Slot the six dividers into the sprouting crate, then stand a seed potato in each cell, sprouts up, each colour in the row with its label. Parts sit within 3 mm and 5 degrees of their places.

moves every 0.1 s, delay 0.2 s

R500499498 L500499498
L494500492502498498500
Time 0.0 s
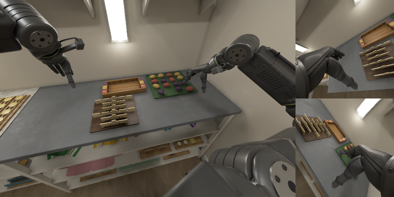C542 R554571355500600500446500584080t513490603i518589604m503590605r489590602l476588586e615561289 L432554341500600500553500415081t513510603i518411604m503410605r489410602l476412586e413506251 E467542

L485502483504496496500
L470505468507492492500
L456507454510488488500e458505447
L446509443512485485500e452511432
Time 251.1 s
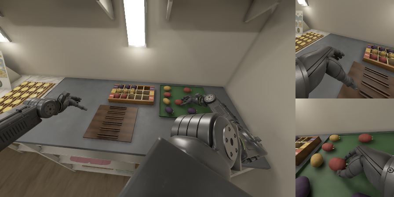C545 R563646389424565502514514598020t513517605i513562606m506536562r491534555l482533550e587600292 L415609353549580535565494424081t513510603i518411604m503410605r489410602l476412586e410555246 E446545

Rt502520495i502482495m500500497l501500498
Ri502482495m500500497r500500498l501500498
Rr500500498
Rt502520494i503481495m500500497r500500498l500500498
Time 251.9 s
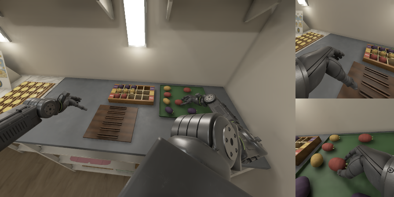C545 R563645389424565502514514598017t513519604i513561605m506536555r492534550l482533546e588599292 L415609353549580535565493424081t513510603i518411604m503410605r489410602l476412586e410555246 E446545

R477452501513486495500m500501499r500501498l500501499
R462460503521478491500e500497507
R451472504528472488500e493506512
R445480505531469486500
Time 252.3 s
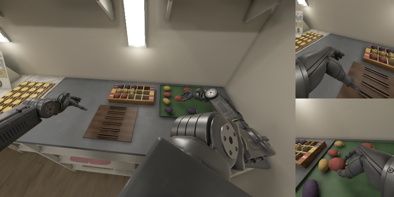C545 R559632389427569500504504600018t513519604i513561605m506537553r492535548l482534544e590596292 L415609353549580536565494424081t513510603i518411604m503410605r489410602l476412586e410555246 E446545

R443484505532467486500m500501500r500501499l500501499
R443485504532467485500
R443486503533467486500
R443486503533467486500
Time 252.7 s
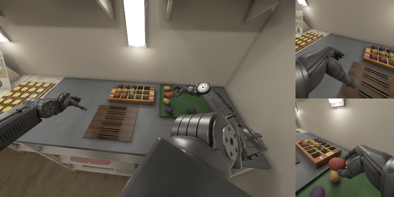C545 R538625392441581503462469587018t513519604i513561605m506538553r492536547l481535543e586600298 L415609353549580535565493424081t513510603i518411604m503410605r489410602l476412586e410555246 E446545

R443488503533466486500
R443489503533466485500
R443490503532467485500
R444491503532467485500e480493537
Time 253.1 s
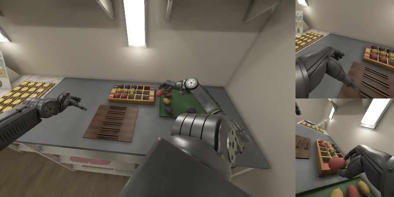C545 R519622394453587515427452549018t513519604i513561605m506538553r492536547l481535543e579602307 L415609353549580535565494424081t513510603i518411604m503410605r489410602l476412586e410555246 E446545

R444492503532467486500e478490538
R445493503533467486500
R445494502533467486500
R445495502533467485500
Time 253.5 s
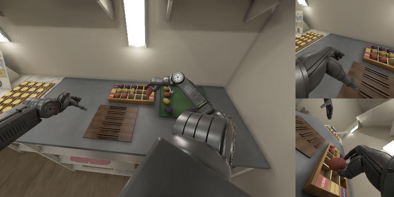C545 R502620396459587529410456506018t513519604i513561605m506538553r492536547l481535543e573599320 L415609353549580535565494424081t513510603i518411604m503410605r489410602l476412586e410554246 E446545

R445498502532467485500
R447501503532468485500
R456509503527473488500
R470520501519481492500
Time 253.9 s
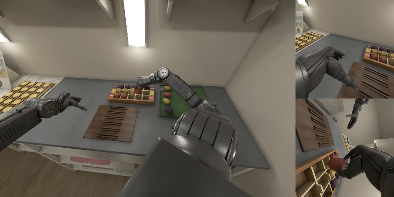C545 R481619398460578547414484452018t513519604i513561605m506538553r492536547l481535543e562595332 L415610352549580535565494424081t513510603i518411604m503410605r489410602l476412586e411554246 E446545

R483523499510489496500
R493516498505495498500
hold
hold
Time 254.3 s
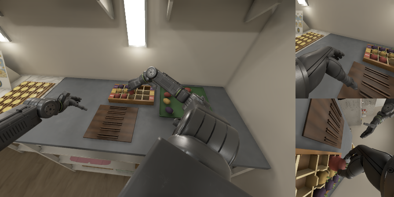C545 R473625399456573552423500437018t513519604i513561605m506538553r492536547l481535543e555596335 L415610352549580535565493424081t513510603i518411604m503410605r489410602l476412586e411554245 E446545

hold
hold
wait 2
R501508500498500503500
R501518501497500506500
